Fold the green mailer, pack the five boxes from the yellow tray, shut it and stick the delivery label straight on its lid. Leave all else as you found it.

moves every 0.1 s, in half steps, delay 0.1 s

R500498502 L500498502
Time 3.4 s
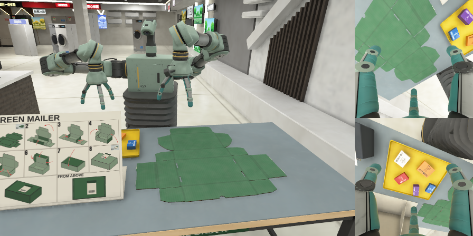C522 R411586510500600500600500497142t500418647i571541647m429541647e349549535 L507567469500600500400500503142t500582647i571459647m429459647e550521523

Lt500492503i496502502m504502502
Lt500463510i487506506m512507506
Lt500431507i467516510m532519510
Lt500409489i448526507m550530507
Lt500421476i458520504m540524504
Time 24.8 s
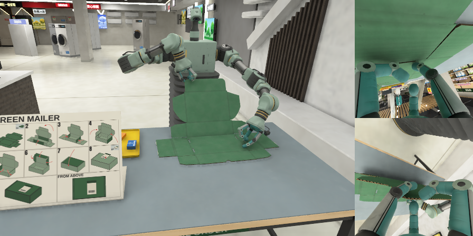C522 R522575560538593504592462514011t500500647i517509609m482510609e437549566 L589630493452579463570509429017t500510652i516491608m483490608e626574585

L613458583510518443500t500496498
L624476592512520436500t500490495
L613498585510520441500t500489495
R498498500 L581536560508514457500t500493496
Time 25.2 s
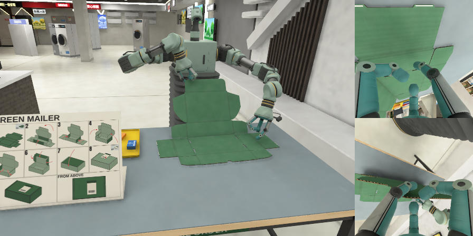C522 R523575561537593504592462514010t500500647i517509609m483510608e437549566 L610626507478593471561490422012t500504648i516491608m483490608e642563592

R496490482500498500500 L544564534506508475500
R488472445500494500500 L518560514
R489454409498492500500 L505536506t500499500
R498448386488494499500 L501526508
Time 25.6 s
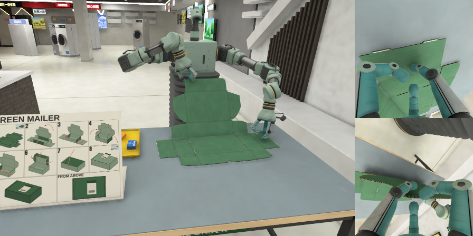C522 R521571553537593505591462516010t500500647i517509609m483510608e437546566 L616632510487595472557484420011t500498645i516491608m483490608e644564593

R518452380478500498500
R538460378467504495500
R550468378463508496500 Lt500503503
R558478380461508496500
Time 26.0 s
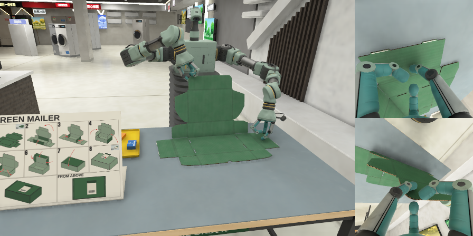C522 R525564532539591491591463521010t500500647i517509609m483510608e444539562 L616632510487595472557484420012t500497644i516491608m483490608e643564593

R564486383461508496500 Lt500504504
R569498384465506495500 Lt500506504
R573510384470506497500 Lt500506505
R573522386476506498500 Lt500507505
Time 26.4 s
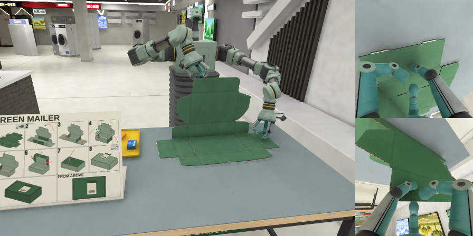C522 R536563511540587471591466525010t500500646i517509609m483510608e456539558 L616632510487595472557484420012t500497645i516491608m483490608e643564593

R573532388478506498500 Lt500507505
R569542388482504498500t500500501 Lt500508505
R563552387486504497500 Lt500509505
R553562388490502499500 Lt500510505
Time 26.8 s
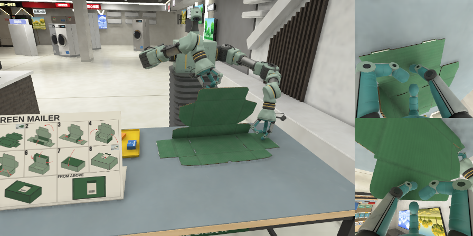C522 R548569491540583461591468526010t500500647i517509609m483510608e472542555 L616632510487595472557484420012t500497645i516491608m483490608e643564593

R540572399
R525580427498502502500 Lt500510505
R511588467503502506500 Lt500511506
R497592514507502509500t500499500
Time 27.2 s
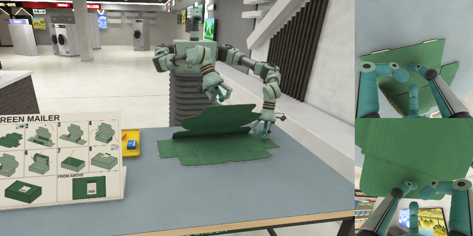C522 R553582477539583460592470526010t500501647i517509609m483510608e487547555 L616632510487595472557484419011t500498645i516491608m483490608e643564593

R489594551509502513500
R483592574512500515500t500499500 Lt500512507
R482592584516500515500
R484590584518500516500 Lt500512507
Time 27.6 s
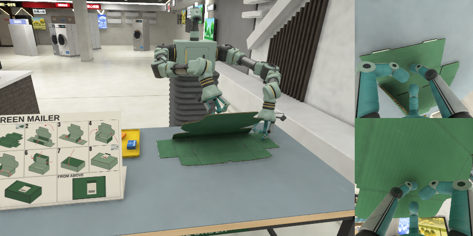C522 R551598488532588465594476524010t500501646i517509609m483510608e481555555 L616632510487595472557484419011t500498646i516491608m483490608e643564593

R487586574518500516500t500498500 L501528508t500513507
R493570549513500513500
R498550522509500507500
R501528508t500498501 Lt500514506
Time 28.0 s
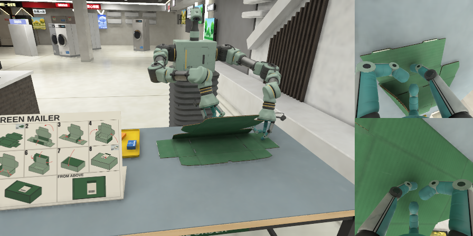C522 R549611498525593472596481522010t500500646i517509609m483510608e478560556 L616632510487595472557484419011t500498646i516491608m483490608e643564593

hold
hold
Rt500498502 Lt500514507
hold
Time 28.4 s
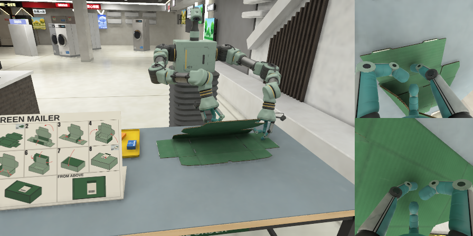C522 R549612498525593473596481522010t500501645i517509609m483510608e479561556 L615632510487595472557484419010t500499646i516491608m483490608e643564593

R500500502t500497502
R498490522508498503500t500497502
R495478549517494506500t500497502 Lt500514507
R489468569523492506500t500497502
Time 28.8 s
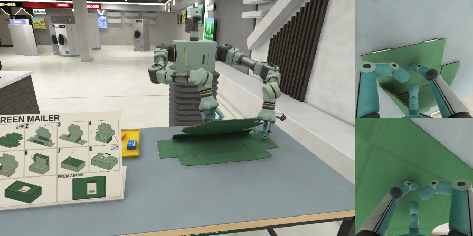C522 R548611501524594477596481522010t500499647i517509609m483510608e478560556 L615632510487595472557484419010t500499646i516491608m483490608e643564593

R480468580525492506500
R465472590524494504500t500499501
R452474599522496502500 L503524508t500515508
R433474607518496500500t500502499 L507496511502502500500
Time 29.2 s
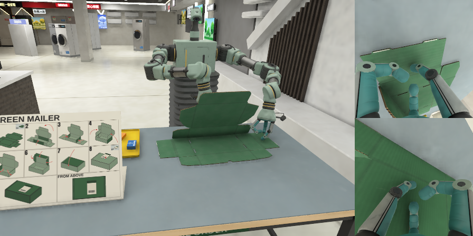C522 R543606517522597490595480524011t500498648i517509609m483510608e469556556 L615632510487595472557484419010t500499646i516491608m483490608e643564593

R419472609510494497500e390508523 L512458517502506500500
R406468608502494496500 L517434545498526500500t500514506
R400464607497494494500t500501499 L510420579492554503500t500502500
R392464601493494493500 L506432614490576503500t500490495
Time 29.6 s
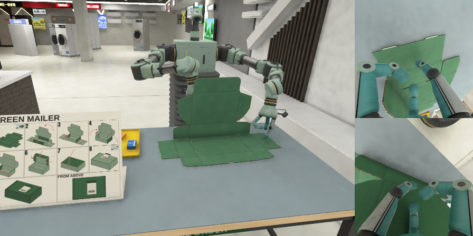C522 R529602534524597494594478526010t500500647i517509609m483510608e449557561 L618624516483595474546484413018t500513653i516491608m483490608e651559598

R383470590493494491500 L501448627488586503500t500489495
R371484559495496488500 L499460627488590505500t500490495
R362496528499498486500 L498466621490590505500
R354506505501500486500 L498474597492572503500
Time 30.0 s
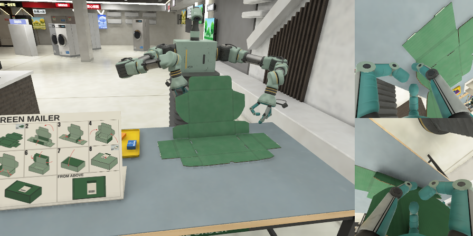C522 R508599546531595491592473529010t500500647i517509609m483510608e426558574 L618617538470593479498478403010t500501647i516491608m483490608e664555614

R353510497501500486500 L497480565494548503500
R365524514506504479500 L497488534498526502500
R385544536511508471500
R416568565518516462500
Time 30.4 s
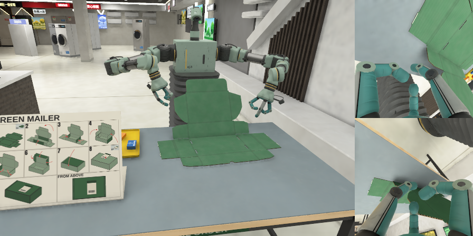C522 R486603548542591493588461527010t500500647i517509609m483510608e406559595 L617614546465592484477475406010t500500647i516491608m483490608e667554619

R446584584522520458500
R473566571519518466500
R488536541
hold
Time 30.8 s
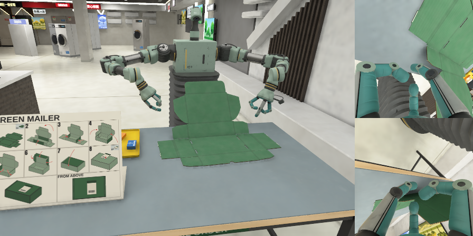C522 R479614559559581497580442513010t500500647i517509609m483510608e396559612 L617614546465592485476475406010t500500647i516491608m483490608e667554619

R502500504
hold
hold
hold
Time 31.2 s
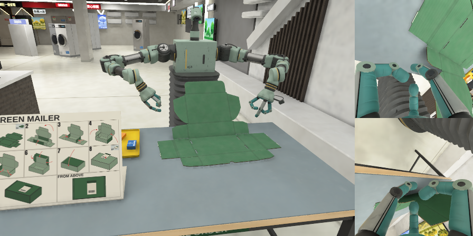C522 R479614559559581497580441512010t500500647i517509609m483510608e396559613 L617614546464592485476476406010t500500647i516491608m483490608e667554619

hold
R500498504 L500496504
R500498504 L500496504
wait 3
B505499501
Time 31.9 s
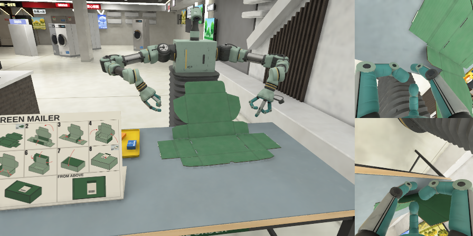C522 R479614560559581497580442513010t500500647i517509609m483510608e396559613 L617614546465592485476476406010t500500647i516491608m483490608e667554619

B515497502
B527494504
B537492506
L497502494 B545490507
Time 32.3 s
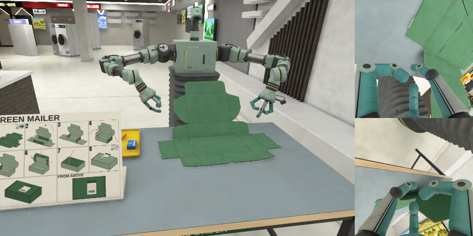C522 R480614550559581498580442514010t500500647i517509609m483510608e396559601 L618614538465592484478475406010t500500647i516491608m483490608e667554610

B549489508
B550489508
B546490507
B540492506
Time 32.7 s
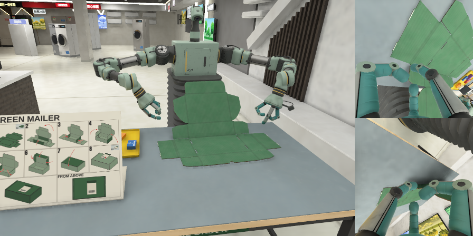C522 R481615526559581499580441515010t500500647i517509609m483510608e396559577 L619614518465592484479476405010t500500647i516491608m483490608e667554593

B530494505
R501494508500500500500 B519496503
hold
hold
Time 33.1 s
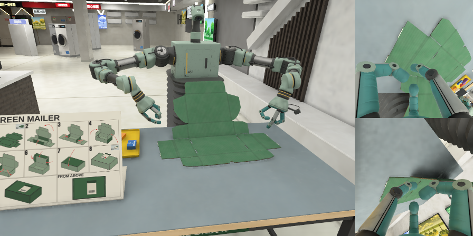C522 R482614517559581500579441516010t500500647i517509609m483510608e396558567 L620614509465592484480476405010t500500647i516491608m483490608e668553585

R501496506
hold
hold
hold
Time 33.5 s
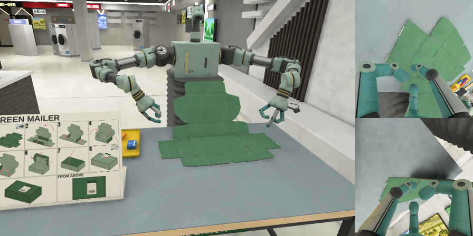C522 R482614518559581500579441516010t500500647i517509609m483510608e397559567 L620614510465592483480475405010t500500647i516491608m483490608e667554585

hold
hold
hold
hold
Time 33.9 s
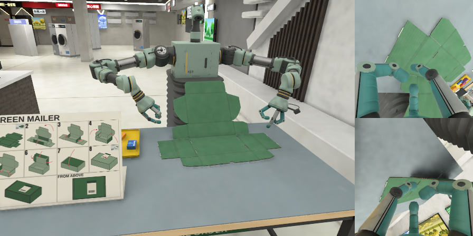C522 R482614518559580500579441516010t500500647i517509609m483510608e397559567 L620614510465592483480476405010t500500647i516491608m483490608e667554585

hold
R510510501504502498500 L448496487492526501500
R522520502505504493500 L395496476486552501500
R530530503507506491500 L354494467480572500500
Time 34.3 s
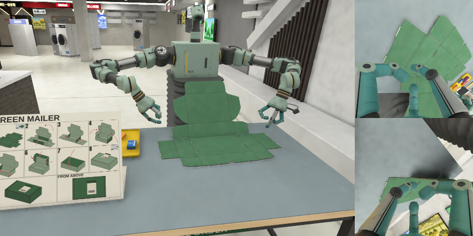C522 R483616518560580501579440514010t500500647i517509609m483510608e397560566 L613614508463592485469472409010t500500647i516491608m483490608e665554581

R532532501509508489500 L344496466478576500500
R530532501509508489500 L342504470478572502500
R532532503509506491500 L343516478480566502500
R535528505505506493500 L346530490482558504500
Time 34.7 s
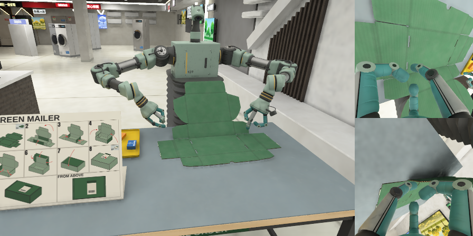C522 R489621518565576502575435508010t500500647i517509609m483510608e399565564 L586615503457590491435462434010t500500647i516491608m483490608e653557565

R537526508505504493500 L349542497484550504500
R539524510 L355556501486544503500
R541522512 L367566501486538503500
R541520512 L410580503490526503500
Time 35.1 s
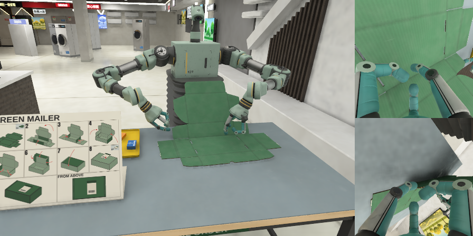C522 R495626519567574503574432505010t500500647i517509609m483510608e402570562 L560624502454589496420457459010t500500647i516491608m483490608e638564553

R539514508 L454582503494514503500
R533496489502500500500 L488562503
R529474465504498498500 L500534502
R528456443504492498500
